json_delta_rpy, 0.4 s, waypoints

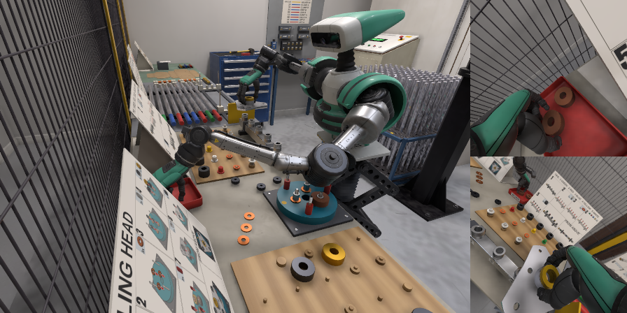R 406 -167 155, 0 1 -100, 90 44 0, 39, tips 16 19 124, 23 73 125, 6 74 125, -10 43 55, -22 42 51. L 699 365 22, 1 1 -100, -95 -32 -1, 38, tips 15 -10 125, 15 -82 126, 6 -44 74, -10 -40 66, -21 -40 59. Base. Camera 553 943 480, -7 -87 -48, -100 7 1

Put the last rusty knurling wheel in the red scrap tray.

{"right": {"position": {"x": -0.2, "y": 0.1, "z": 1.3}, "grip": 0.25, "thumb": {"thumb_x": 2.4, "thumb_y": 34.1, "thumb_z": -11.1}, "index": {"index_x": -2.0, "index_y": -18.0, "index_z": -4.9}, "middle": {"middle_x": -0.2, "middle_y": -17.0, "middle_z": -6.0}, "ring": {"ring_x": -0.2, "ring_y": 0.3, "ring_z": -0.2}, "little": {"little_x": 0.4, "little_y": 0.0, "little_z": 0.0}}, "left": {"position": {"x": -7.1, "y": 0.9, "z": 53.3}, "rotation": {"roll": 0.0, "pitch": 0.0, "yaw": -2.7}, "grip": 0.41, "thumb": {"thumb_x": -0.1, "thumb_y": 0.2, "thumb_z": 0.0}, "index": {"index_x": 0.0, "index_y": -2.0, "index_z": 0.0}, "middle": {"middle_x": 0.0, "middle_y": -0.1, "middle_z": -0.3}, "ring": {"ring_x": 0.0, "ring_y": 0.0, "ring_z": -0.1}, "little": {"little_x": 0.2, "little_y": 0.0, "little_z": 0.1}}}
